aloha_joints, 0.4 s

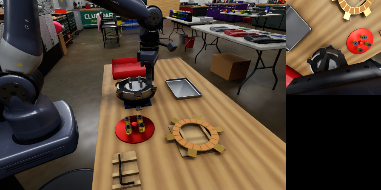R joints 8 27 90 0 63 33, 483 -58 957, 0 0 -100, -65 -76 0, 29. Torso joints 467. Base. Camera 199 -563 1228, 38 77 -51, 89 -46 -4
[0.137, 0.474, 1.568, 0.002, 1.095, 0.570, 0.26, 0.467, 0.000, 0.000, 0.000]

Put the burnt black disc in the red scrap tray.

[0.069, 0.587, 1.475, -0.002, 1.075, 0.756, 0.33, 0.467, 0.000, 0.000, 0.000]
